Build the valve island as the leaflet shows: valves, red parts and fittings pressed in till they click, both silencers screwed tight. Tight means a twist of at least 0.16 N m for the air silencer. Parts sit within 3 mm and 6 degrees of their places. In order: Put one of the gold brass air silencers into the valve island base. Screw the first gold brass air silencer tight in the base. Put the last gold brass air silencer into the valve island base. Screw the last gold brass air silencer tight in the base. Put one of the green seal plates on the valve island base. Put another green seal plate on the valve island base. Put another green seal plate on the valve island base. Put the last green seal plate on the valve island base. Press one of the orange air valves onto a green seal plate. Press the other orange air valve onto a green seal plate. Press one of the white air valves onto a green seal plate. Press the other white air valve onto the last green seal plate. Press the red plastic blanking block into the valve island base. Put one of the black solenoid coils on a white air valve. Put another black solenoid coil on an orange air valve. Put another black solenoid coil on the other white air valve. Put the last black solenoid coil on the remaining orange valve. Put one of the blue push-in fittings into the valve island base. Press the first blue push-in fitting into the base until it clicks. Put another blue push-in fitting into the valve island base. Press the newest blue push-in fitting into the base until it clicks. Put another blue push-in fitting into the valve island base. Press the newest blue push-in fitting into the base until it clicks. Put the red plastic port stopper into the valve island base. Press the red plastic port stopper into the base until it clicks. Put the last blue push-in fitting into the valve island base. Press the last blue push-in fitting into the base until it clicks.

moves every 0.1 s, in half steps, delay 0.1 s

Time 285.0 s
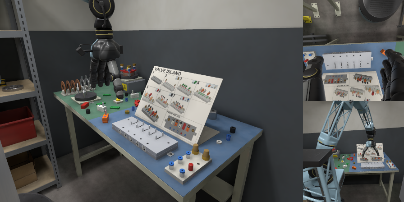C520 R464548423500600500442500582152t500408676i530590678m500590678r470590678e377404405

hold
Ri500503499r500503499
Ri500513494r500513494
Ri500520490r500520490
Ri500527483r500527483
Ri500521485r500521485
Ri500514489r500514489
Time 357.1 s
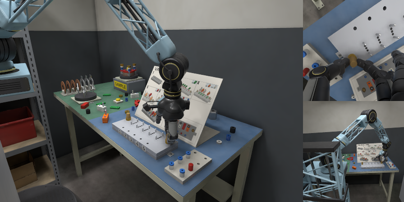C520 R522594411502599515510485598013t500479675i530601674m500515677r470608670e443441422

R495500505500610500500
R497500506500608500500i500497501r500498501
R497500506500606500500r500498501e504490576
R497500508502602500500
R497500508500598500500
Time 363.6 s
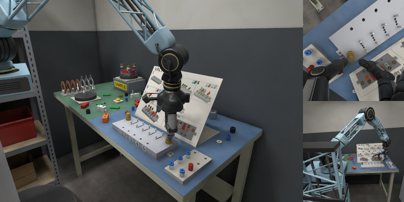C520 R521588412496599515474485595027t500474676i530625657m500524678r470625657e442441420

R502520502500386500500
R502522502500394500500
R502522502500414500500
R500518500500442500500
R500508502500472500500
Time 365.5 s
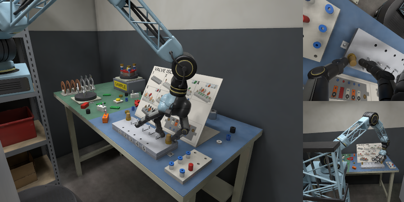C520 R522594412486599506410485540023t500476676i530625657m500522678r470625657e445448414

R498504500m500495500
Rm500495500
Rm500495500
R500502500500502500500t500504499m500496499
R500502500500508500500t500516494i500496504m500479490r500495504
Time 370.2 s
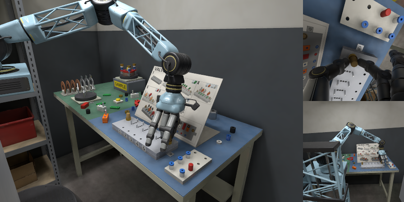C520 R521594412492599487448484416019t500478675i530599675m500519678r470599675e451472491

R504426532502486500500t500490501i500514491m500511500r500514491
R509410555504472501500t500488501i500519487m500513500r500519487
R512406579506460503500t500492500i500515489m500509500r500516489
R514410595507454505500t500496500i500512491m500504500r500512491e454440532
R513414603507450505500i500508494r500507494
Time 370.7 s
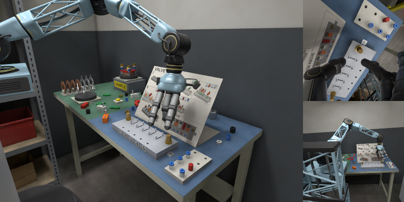C520 R523573425494599489468487406042t500466676i530618663m500532678r470618662e441457497

R514418607506448503500i500505496r500505496
R516420609506448503500
R516422609506448503500
R516424611506446503500i500503497
R517426613508444503500e463464511
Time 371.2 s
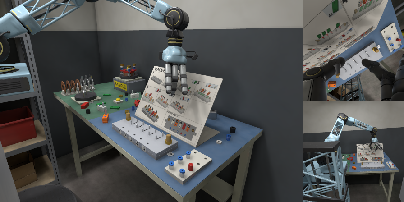C520 R527552453496599491515491401043t500466676i530622660m500532678r470625657e429443502

R517430615508444503500e467472510
R517434617506444501500
R517438619506442501500
R516442619506442501500
R518454623506440501500
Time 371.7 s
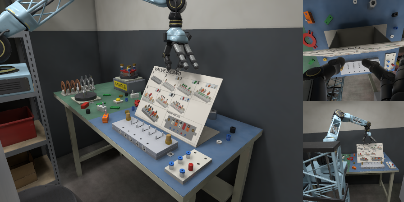C520 R531535483498600494562497422043t500466676i530622659m500532678r470625657e422437504

R519466627506438499500
R519496627506438499500e502518518
R518528621506442499500e511534525
R515572597506454499500
R511606569504466498500
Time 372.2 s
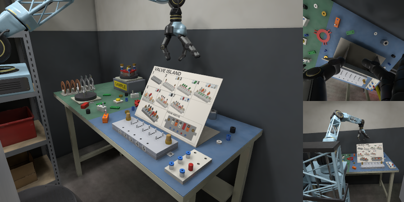C520 R536533515500600498594499465043t500466676i530622659m500532678r470625657e423442509

R507626541504480498500
R503634526504488498500
R502638512502494498500e523558523
R501638504
R500636502
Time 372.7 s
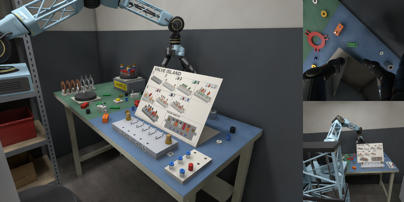C520 R537566524501600499598499480043t500466676i530622659m500532678r470625657e430457515

R500628498502500498500
R499606494
R499580496
R500544498e507528509
Re501512508
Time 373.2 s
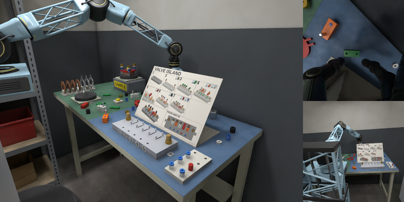C520 R537593525502600500598498480043t500466676i530622659m500532678r470625657e435469516

hold
R500498498
R500504498
R496518497
R493534495
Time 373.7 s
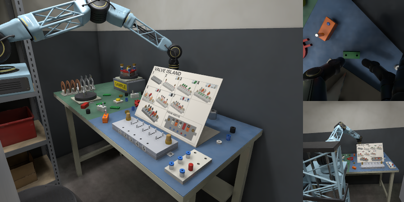C520 R537594525502600500598498480043t500466676i530622659m500532678r470625657e435470517

R493546495
R496544499
R498528500
hold
R500500498500500500500
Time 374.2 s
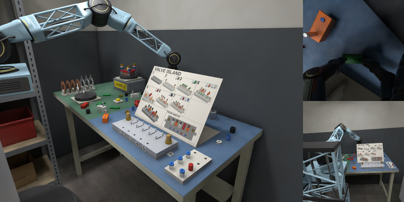C520 R536603524502600500598498480043t500466675i530622659m500532678r470625657e436474517

hold
R500502500t500501500i500502498m500499500
R500504500t500504500m500496500
R500506500
Rm500496500
Rt500504500m500495500
hold
Rt500504500
R500508500t500505500m500494499
hold
Rt500505500
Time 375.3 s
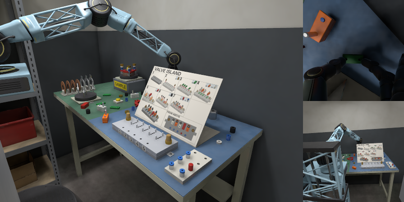C520 R536603524502600500598498480036t500470676i530621660m500529678r470625657e437474517

R500508498t500505500m500494500
hold
R500508498t500505500m500495500
R500508500t500505498i500502498m500491497r500499501
R500506500t500511496i500499501m500482494r500495504
Rt500517494i500495504m500474490r500491507
R500504500i500492506r500492506
R500500500i500492506r500492506
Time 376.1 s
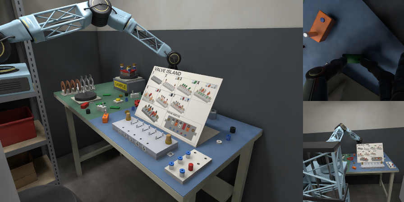C520 R536603524502600500598498480033t500472676i530618663m500528678r470618663e436474517

R500492498i500492506r500492505
R500470498i500492505r500492505
R498442500i500495503r500492505
R498414500r500492505
R498394500i500496502r500492505e473444497
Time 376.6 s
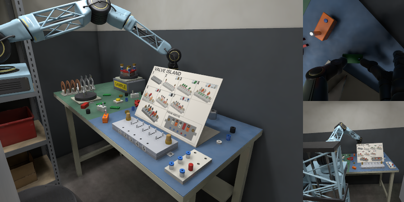C520 R536595524502600500598498480033t500472676i530606671m500528678r470606670e434467516

R498380498i500495503r500491504e471440496
R494374497498502502500e469436492
R493370493498504502500i500496502r500495502e468434488
R491370489500506502500e468436486
R486372484500510502500
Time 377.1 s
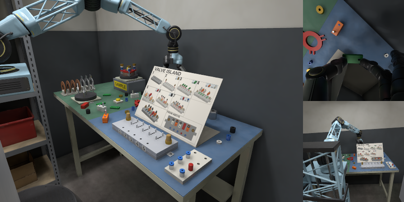C520 R535563523502600500598498478033t500472676i530600674m500528678r470595676e425450514

R481374476500516500500i500498501
R473382461500526500500
R463394444498540502500
R453424421499558504500e454446488
R447458402501572504500e457454492
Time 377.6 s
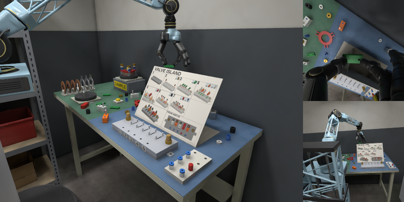C520 R528533513502600500589498455033t500472676i530598675m500528678r470595676e414432509

R445494390500580502500e465468496
R447518386500582502500e476480499
R451542387498584502500
R453554389498582502500
R458562393498580502500
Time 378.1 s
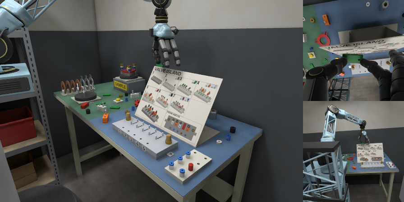C520 R514536485501600500537500407033t500472676i530598675m500528678r470595676e408427508

R460564394498578502500
R463570398498576502500e528532513
R463576400498576500500e534540512
R465580404498572500500e541544507
R468584407498570500500
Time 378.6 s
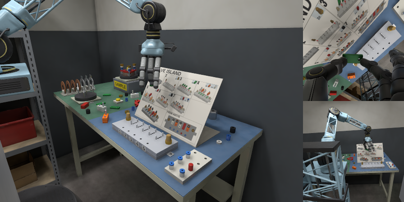C520 R504554458500600500468500405033t500472676i530598675m500528678r470595676e416435510

R473592415498564500500
R476598424496556501500
R481602444498542500500e554564497
R488598467498526500500
R494582485498512500500
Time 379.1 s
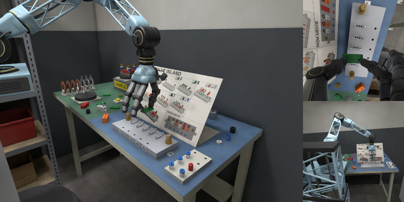C520 R498576440499600499429499430033t500472676i530598675m500528678r470595676e427447508

R499558494
R500530498
hold
R498500502
hold
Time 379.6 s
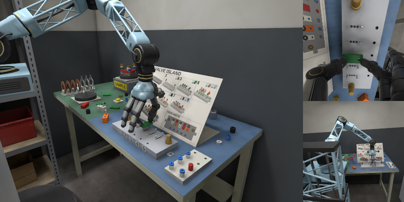C520 R497589438498600499425498434033t500472676i530598675m500528678r470595676e433454507

R500500500
R499502496504502499500
R498504496506504501500
R498506496
R500510500502502502500
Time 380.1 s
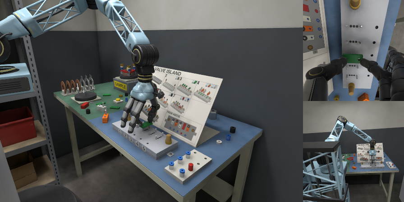C520 R497590437498600501424499435033t500472676i530598675m500528678r470595676e434454505

R500512500
R500512498
R498514500
R498512500
R498508500
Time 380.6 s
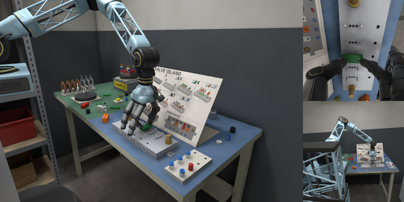C520 R497593437498600502424499435033t500472676i530598675m500528678r470595676e436456505

hold
R498502502
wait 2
Rt500515495i500501499m500476491r500502499
R498500500t500508497i500511494m500486495r500513494
Rt500498500i500516490m500499499r500525485
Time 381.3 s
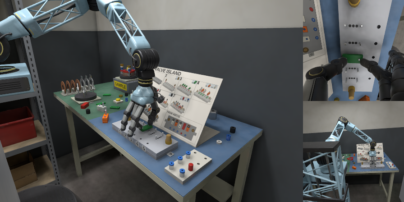C520 R497593437498600502424500435033t500471676i530601674m500528678r470599674e436456505

R500498502t500494500i500516490m500504500r500519488
R500496502t500494500i500515489m500506500r500515489
R500492500t500494500i500512490r500510492
R496474502500498500500t500498500i500508493m500502500e489490507
R491456509500490500500
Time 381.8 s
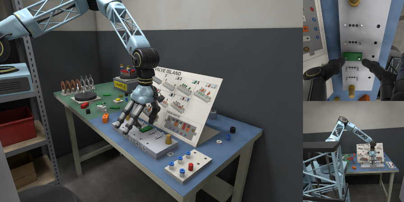C520 R497591438498600502424500435044t500465676i530623658m500532678r470624658e435455505

R471450538500468498500
R448456567500444498500
R427472592500424498500e417426531
R421488605500414498500e415430527
R419498609500412498500e416436521
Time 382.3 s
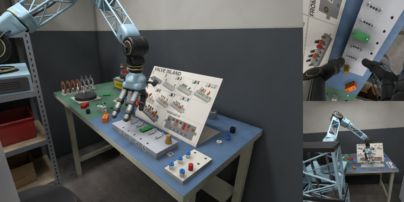C520 R483582455499600501467501406044t500465676i530624657m500532678r470625657e417438511

R419502609500412500500e419440515
R421504609500410500500e425448510
R424506611500410500500e428454507
R426508613500410498500e434460507
R428510614500412498500e440466506
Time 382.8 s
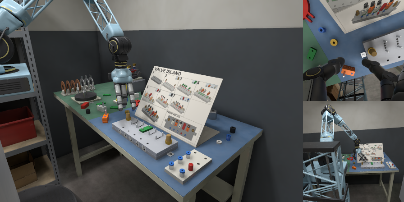C520 R463583484501600500546500411044t500465676i530624657m500532678r470625657e397424514

R430514616500412500500e447474509
R437516617500412500500e455484510
R446520614500418500500e466494517
R459524604500428500500
R480532575500450500500
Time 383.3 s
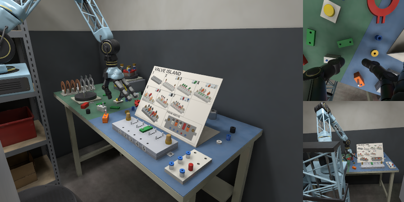C520 R448588513501600499594498467044t500465676i530624657m500532678r470625657e386421518

R498536545500472500500
R502526518
hold
hold
hold
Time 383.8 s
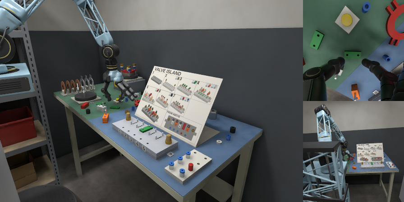C520 R447593519501600499598498479044t500465676i530624657m500532678r470625657e388424521

hold
hold
R502498500
hold
R502500498
hold
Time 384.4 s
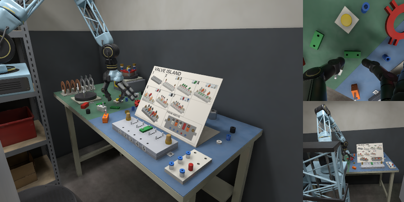C520 R448593519501600499598498479044t500465676i530624657m500532678r470625657e389424521

hold
hold
R500520498500498500500
R498540496
R499552496
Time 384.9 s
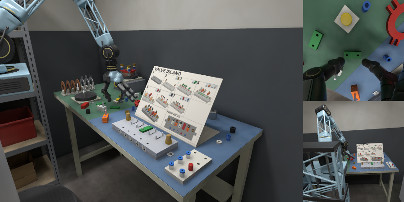C520 R448597519501600499598498480044t500465676i530624657m500532678r470625657e392426521

R500546498
R500526498
hold
R500502498
hold
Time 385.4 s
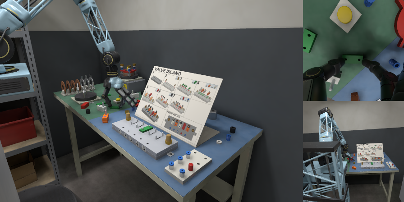C520 R447603519501600500598499480044t500466675i530624657m500532678r470625657e397430522

Rt500501500m500498500
R500506498t500504500m500495500
hold
R500506498m500501500
Rt500504501m500501500
hold
Rt500504501
Rt500505500
